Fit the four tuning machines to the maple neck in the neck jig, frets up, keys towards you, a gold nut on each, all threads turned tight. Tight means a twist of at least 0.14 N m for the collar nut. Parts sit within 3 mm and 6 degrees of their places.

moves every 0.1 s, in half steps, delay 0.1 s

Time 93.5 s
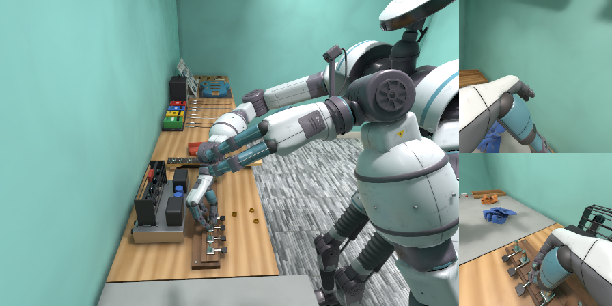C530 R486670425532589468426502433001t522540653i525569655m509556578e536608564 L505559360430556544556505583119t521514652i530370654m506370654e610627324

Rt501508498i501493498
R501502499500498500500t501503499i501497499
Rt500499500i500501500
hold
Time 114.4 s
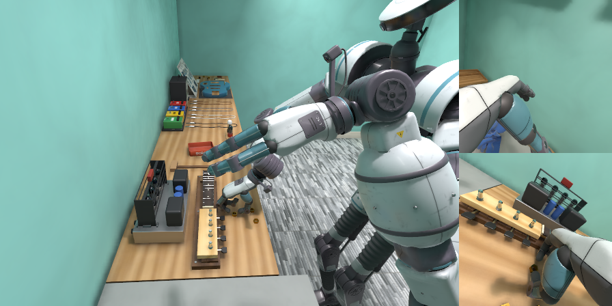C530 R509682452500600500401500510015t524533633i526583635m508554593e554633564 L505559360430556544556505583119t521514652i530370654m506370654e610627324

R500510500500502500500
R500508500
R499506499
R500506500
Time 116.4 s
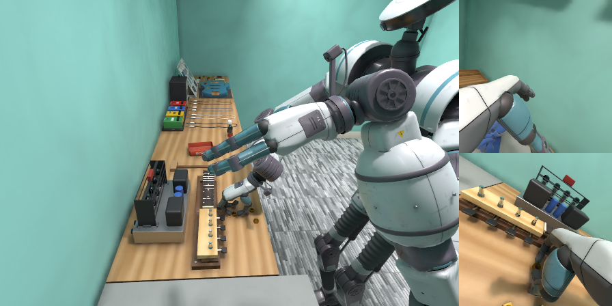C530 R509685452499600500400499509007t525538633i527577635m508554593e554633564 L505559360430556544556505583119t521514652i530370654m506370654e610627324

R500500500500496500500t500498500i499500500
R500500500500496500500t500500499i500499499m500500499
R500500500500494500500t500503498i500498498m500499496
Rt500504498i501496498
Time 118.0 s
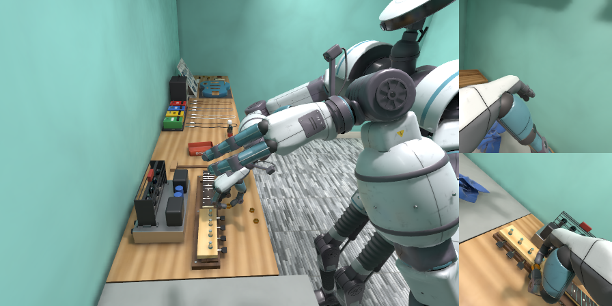C530 R502659433500600501406500465004t524539633i527573636m509555579e540620558 L505559360430556544556505583119t521514652i530370654m506370654e610627324

R475502442497464500500
R476502441497466500500e478480471
R476500441499466499500
R475500442499464499500
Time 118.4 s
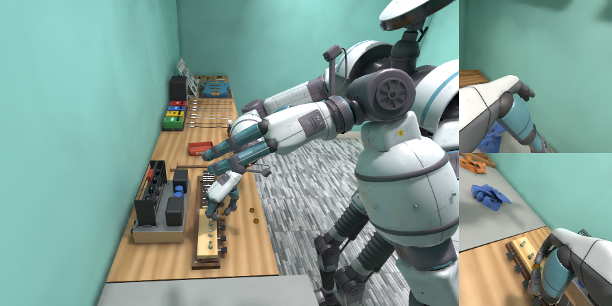C530 R497659420499600501418500442004t524539633i527573636m509555579e536617551 L505559360430556544556505583119t521514652i530370654m506370654e610627324

R476504441497464500500
R476502441497464500500
R478502442497466500500
R476502444497466500500
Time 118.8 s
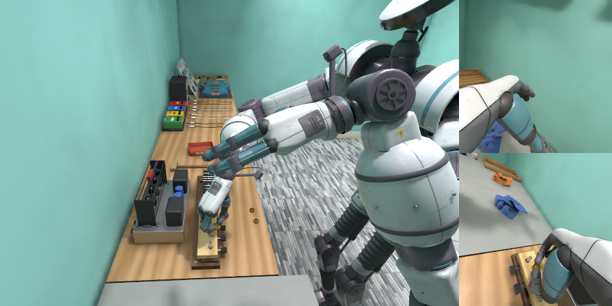C530 R491659408500600501437500422004t524539633i527573636m509555579e531613543 L505559360430556544556505583119t521514652i530370654m506370654e611627324

R481510454497472500500
R488528472500484500500
R496536490500494500500e501506490
R500520497
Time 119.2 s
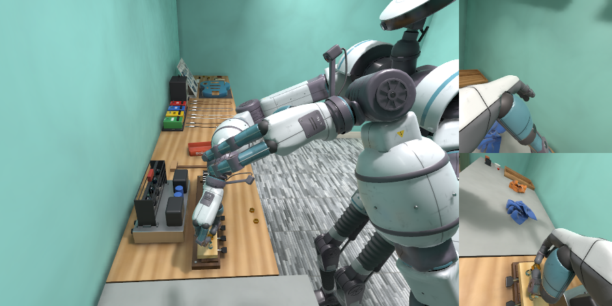C530 R488663399500600501451501413004t524539633i527573636m509555579e528611534 L505559360430556544556505583119t521514652i530370654m506370654e611627324

hold
hold
hold
Re494490503
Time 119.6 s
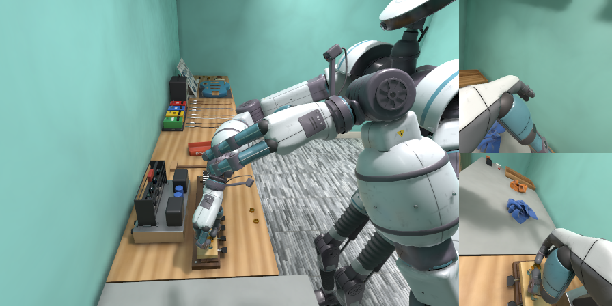C530 R488664399500600500451500413004t524539633i527573636m509555579e528611534 L505559360430556544556505583119t521514652i530370654m506370654e611627324

Re485466505
R500500500e476446505
Re475438503 L500500500
Re476440502
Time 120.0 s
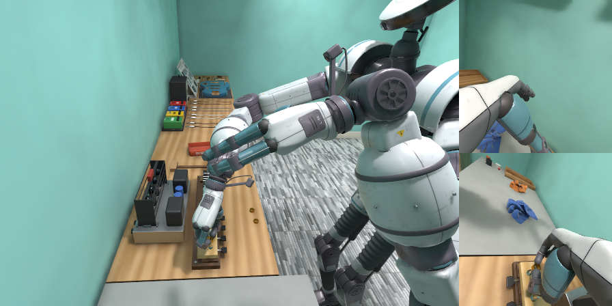C530 R488664399499600500451500413004t524539633i527573636m509555579e525605535 L505559360430556544556505583119t521514652i530370654m506370654e610627324

Re476438499
Re477436498
Re480436495
Re481436490
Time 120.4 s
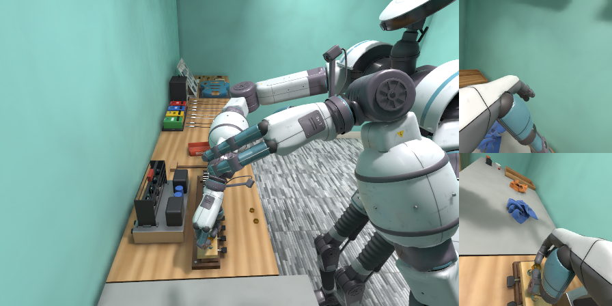C530 R488665399499600500451500413004t524539633i527573636m509555579e520591535 L505559360430556544556505583119t521514652i530370654m506370654e610627324

Re484436488
Re488448489
hold
hold
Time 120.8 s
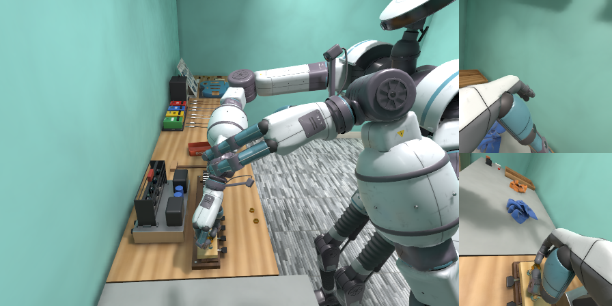C530 R488664399499600500451500413004t524539633i527573636m509555579e516578532 L505559360430556544556505583119t521514652i530370654m506370654e611627324

hold
hold
hold
hold
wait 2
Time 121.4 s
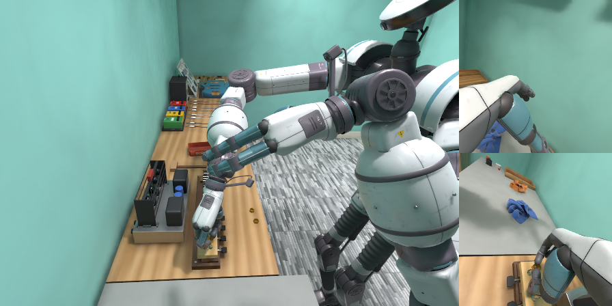C530 R488664399500600500451500413004t524539633i527573636m509555579e516578532 L505559360430556544556505583119t521514652i530370654m506370654e611627324

R500502500
R500504500500498500500
R500508500
R500510500
R500512500
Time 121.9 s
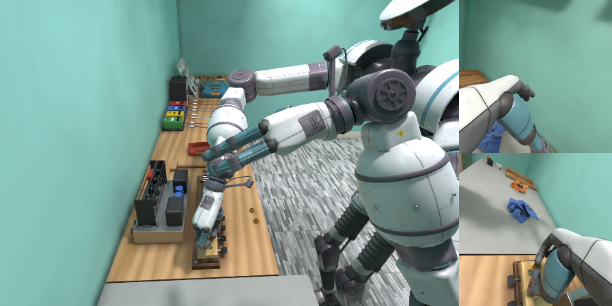C530 R488666399500600500452500412004t524539633i527573636m509555579e516578532 L505559360430556544556505583119t521514652i530370654m506370654e611627324

R500512500
R500512500
R500512500
R499512501
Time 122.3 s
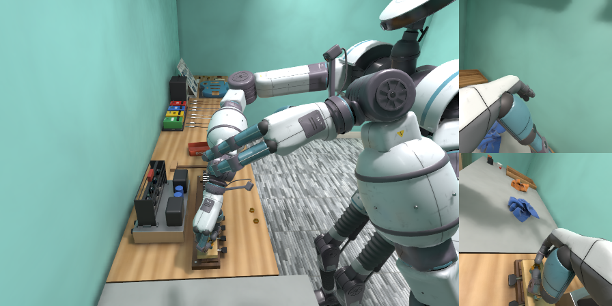C530 R488668399500600500452500412004t524539633i527573636m509555579e517580531 L505559360430556544556505583119t521514652i530370654m506370654e611627324

R500512503
R500510500
R500508500e500500497
R500506500e499498499
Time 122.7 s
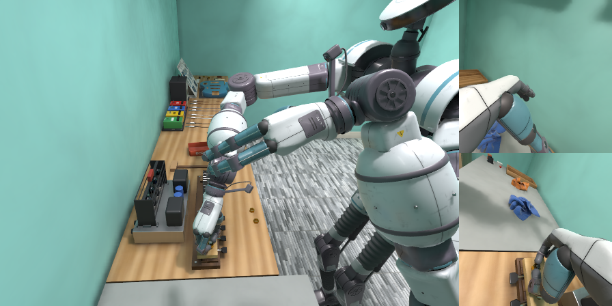C530 R488671399500600500452500412004t524539633i527573636m509555579e517582531 L505559360430556544556505583119t521514652i530370654m506370654e611627324

R500504500e499500499
hold
R500504500t502505499i501494497m500501499
hold
hold
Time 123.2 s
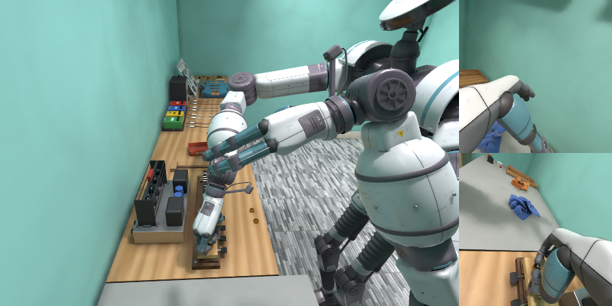C530 R488671399500600500452500412005t525539633i527573636m509555579e517582531 L505559360430556544556505583119t521514652i530370654m506370654e610627324

R500504500501518501500
R501504501501538501500
R503506503501558501500e510542490
R503506503501576501500
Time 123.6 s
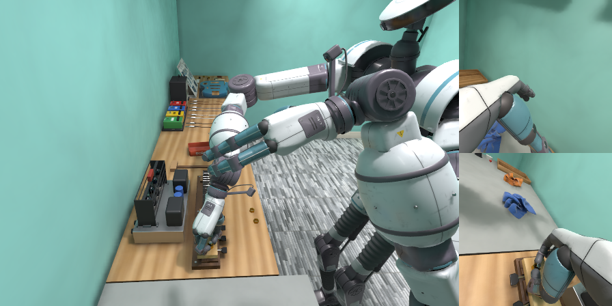C530 R488671400499600500441500419005t525539633i527573635m509556578e517585531 L505559360430556544556505583119t521514652i530370654m506370654e610627324

R501506501501588501500e511550455
R503506500501592501500
R503506500501582501500e507538435
R503506500501562501500
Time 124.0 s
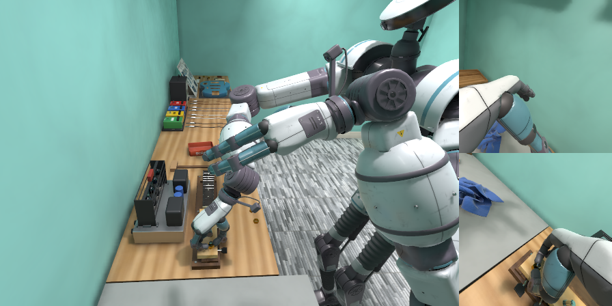C530 R488671400500600500405500468005t525539633i527573635m509556578e520595523 L505559360430556544556505583119t521514652i530370654m506370654e611627324

R503506500504534501500
R501506499504512501500
hold
hold
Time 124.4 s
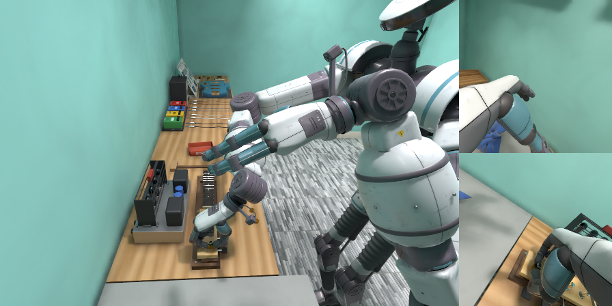C530 R489671400500600500400500497005t525539633i527573635m509556578e520598516 L505559360430556544556505583119t521514652i530370654m506370654e610627324

R500500500500500500500
hold
hold
hold
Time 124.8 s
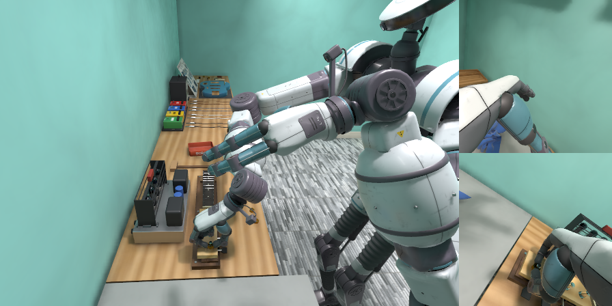C530 R489671400500600500400500496005t525539633i527573635m509556578e520598516 L505559360430556544556505583119t521514652i530370654m506370654e610627324

R500500500
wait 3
Rt500505499
R501504499500498500500t500502499i500497498
R501506499t500500499i500500501
R500506500500496500500t500499500i500501500
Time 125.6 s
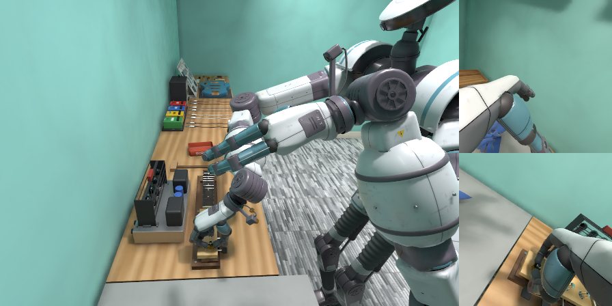C530 R489671400500600500400500496005t525539633i527574635m509556578e520598516 L505559360430556544556505583119t521514652i530370654m506370654e610627324

R503506497
R517504491t500499500i500501499
R529502484500498500500t501498500i500501500
R521500495t500495500i499505499m500500502
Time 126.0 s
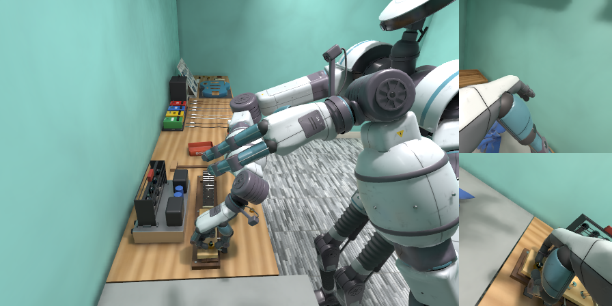C530 R490672399500600500400500494009t525538633i527577636m509556578e521599516 L505559360430556544556505583119t521514652i530370654m506370654e610627324

R506502511i499505499m500499507
R502504524t499499500i499504499m500498509
R501502528i499502500m500498509e498494523
R476504519m500500507e496490513
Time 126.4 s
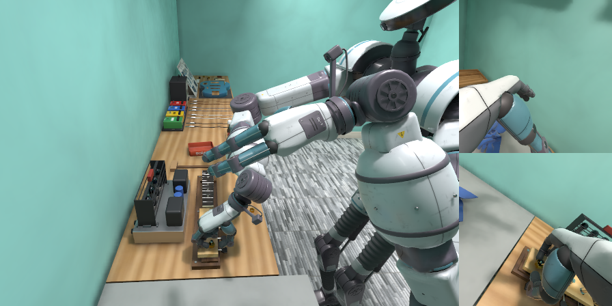C530 R492672401499600500400499493015t525534633i526584635m509554586e521599517 L505559360430556544556505583119t521514652i530370654m506370654e611627324

R455502504m500501505e497492497
R469500486i500498500e498496484
R497500475
R502502472m500500501
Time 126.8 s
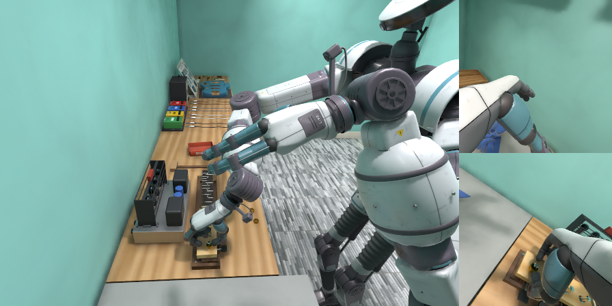C530 R486672401500600500400500493015t523533633i526583635m509555592e520598518 L505559360430556544556505583119t521514652i530370654m506370654e610627324

R498500473
R521500487t501504499i500498499m500500498
R544502503t501506498i501496498m500499496e501504501
R533502518i501495498
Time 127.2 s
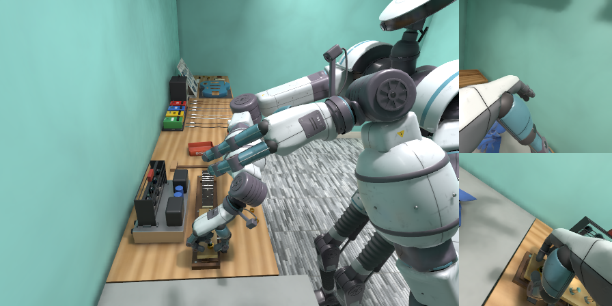C530 R490672397500600501400500493012t524535633i526581634m509555591e521599514 L505559360430556544556505583119t521514652i530370654m506370654e610627324

R508500524t500503499m500500496
R502504527501500499500t499497502i499502502m500500504
R499504527
R478504520t500496501i499502502
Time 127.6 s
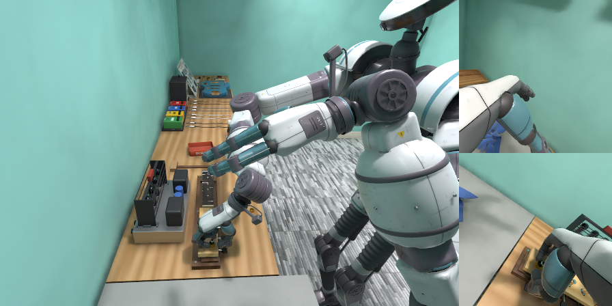C530 R492671401499600500400499493010t524537633i526581634m509554590e520599517 L505559360430556544556505583119t521514652i530370654m506370654e610627324

R455506509i499501502
R469500489e497492486
R495500476
R499502469i500499500
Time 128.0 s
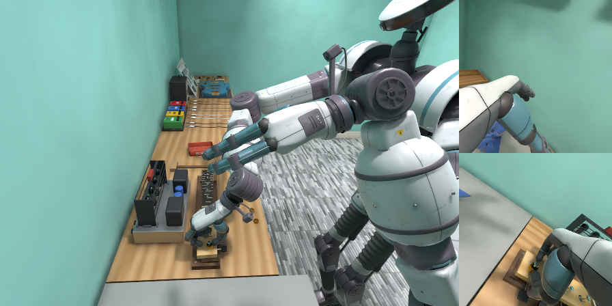C530 R486672402500600501400500493014t523534633i526583636m509554593e520598518 L505559361430556544556505583119t521514652i530370654m506370654e610627324

R498502470i500499499
R521500487t501501500
R545502505e501504504
R533500518
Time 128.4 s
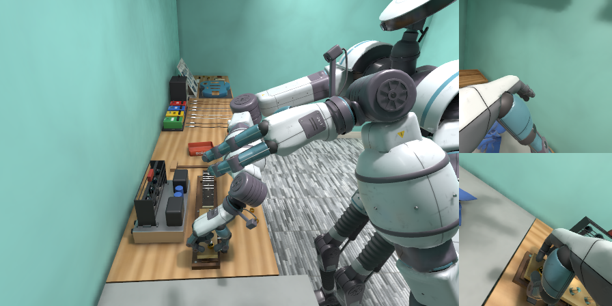C530 R489672397500600501400500493013t524534633i526582635m509554593e521599513 L505559360430556544556505583119t521514652i530370654m506370654e610627324

R509504522
R500504525
R502504527
R478504517i500497500
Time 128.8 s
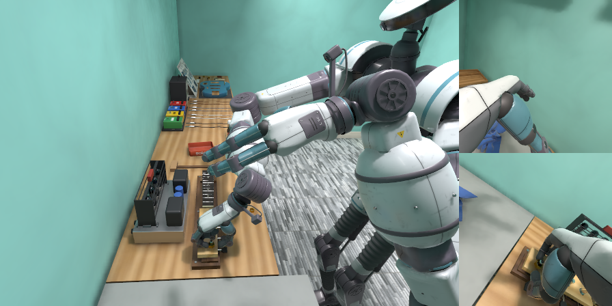C530 R492671401499600501400499493014t524535633i525584635m509554593e521599517 L505559360430556544556505583119t521514652i530370654m506370654e610627324

R458504504
R470500488i500498500e497492483
R495500476
R501500470i500501500
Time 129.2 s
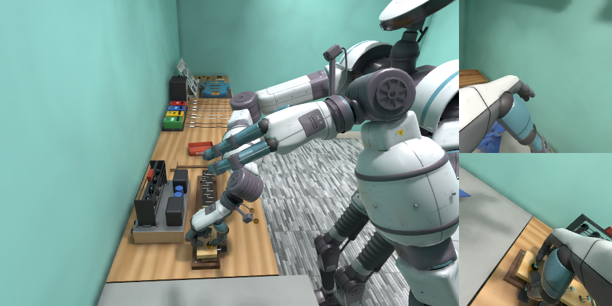C530 R486672401500600501400500493013t523533633i526581635m509554593e520598518 L505559360430556544556505583119t521514652i530370654m506370654e610627324

R497502472
R521500487
R545502505e501504504
R533502518
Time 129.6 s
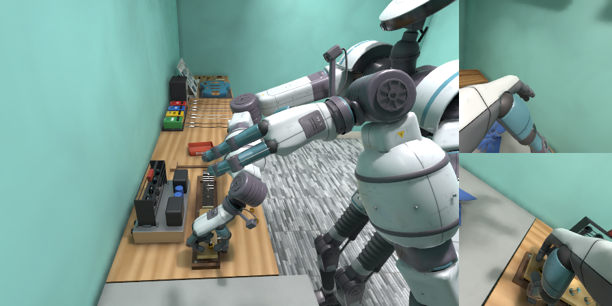C530 R489672397500600501400500493013t524534633i526582635m509554593e521599513 L505559360430556544556505583119t521514652i530370654m506370654e610627324

R509504522
R500504525
R508504527
R509502520i500497500
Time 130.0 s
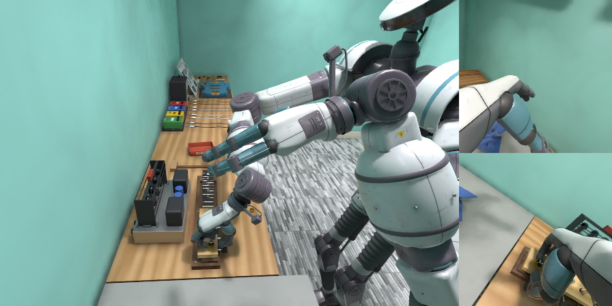C530 R492672401499600501400499493014t524535633i526584636m509554593e521599517 L505559360430556544556505583119t521514652i530370654m506370654e610627324

hold
Ri500496499
hold
Ri501495499
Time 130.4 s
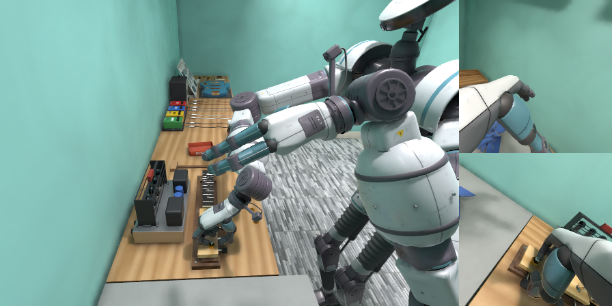C530 R492671403500600501400500493013t524535633i525584636m509554593e521599520 L505559360430556544556505583119t521514652i530370654m506370654e610627324

R494504500
R469504498
R455504492e497490489
R473500482
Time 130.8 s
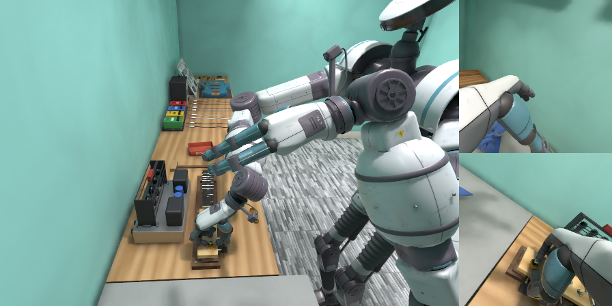C530 R488672403500600501400500493011t524535633i526579635m509554593e521599519 L505559360430556544556505583119t521514652i530370654m506370654e610627324

R498500476i499501500
R502504472i499502501
R501502473i500503501
R525502488i500502500
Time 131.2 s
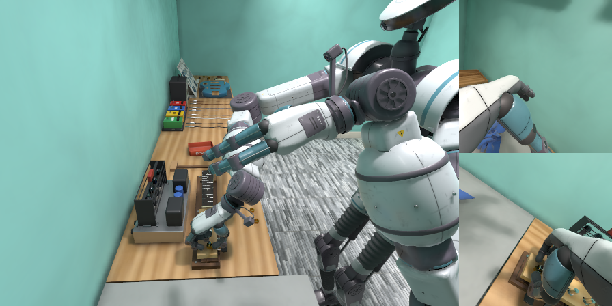C530 R487672398500600501400500493013t523534633i526580635m509554593e520598515 L505559360430556544556505583119t521514652i530370654m506370654e611627324

R544502506e502504507
R529502519
R509506525
R503504525
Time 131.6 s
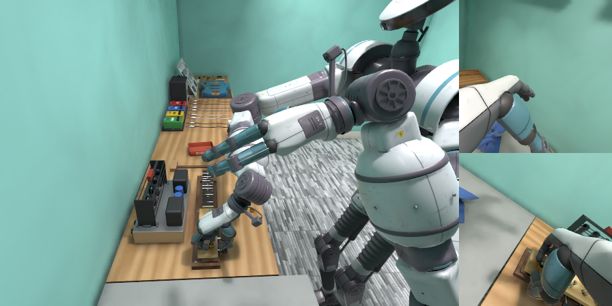C530 R492672398499600500400499493013t524535633i526583635m509554593e521598515 L505559360430556544556505583119t521514652i530370654m506370654e611627324

R498504523
R472504515
R456502502i500497500e496492496
R474500486i499499501e497492483
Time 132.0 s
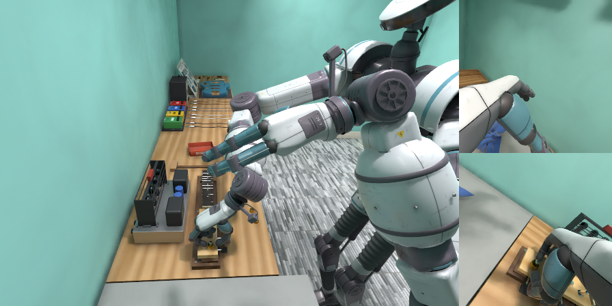C530 R488672403500600501400500493013t524535633i526582635m509554593e521599519 L505559360430556544556505583119t521514652i530370654m506370654e611627324

R498500476e498500476
R499504469e501504470
R500504475i500501500
R525500491
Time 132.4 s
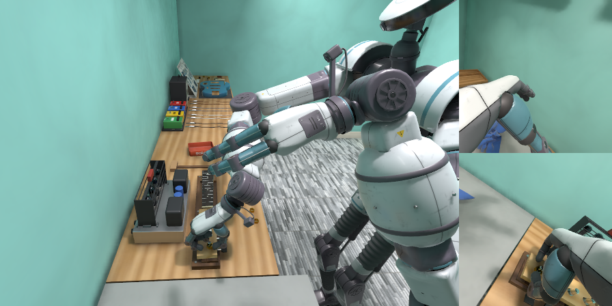C530 R487672398500600501400500493013t524534633i526581636m509554593e520598515 L505559360430556544556505583119t521514652i530370654m506370654e610627324

R545502508t501502500
R529502519t500501500
R508506524e499498518
R503504525i500498499
